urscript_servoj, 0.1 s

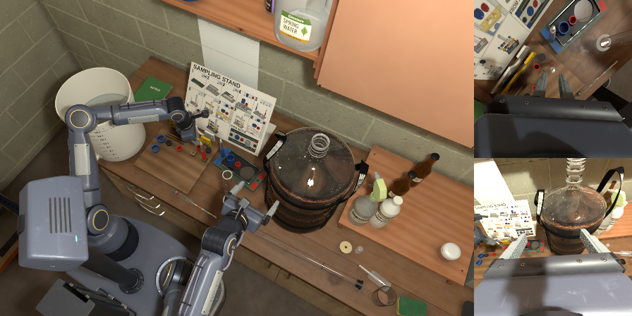R joints -13 -37 -2 124 -38 37 19, 365 -290 461, 88 -3 -47, -3 -100 0, 109. L joints 18 49 52 84 -54 69 -8, 548 91 203, 12 -17 -98, -80 -60 0, 23. Torso joints 579. Base. Camera 8 -456 1448, 39 25 -89, 51 -86 -2
servoj([-0.2289, -0.6452, -0.0289, 2.1578, -0.6625, 0.6424, 0.3393]) # right
rq_move(2) # right
servoj([0.3061, 0.8582, 0.9157, 1.4668, -0.9403, 1.2011, -0.1433]) # left
rq_move(201) # left
set_torso([0.579])
set_base([0.000, 0.000, 0.0000])

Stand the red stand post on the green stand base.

servoj([0.3010, 0.8745, 0.9017, 1.4708, -0.9523, 1.1818, -0.1363]) # left
set_base([0.000, 0.000, -0.0001])
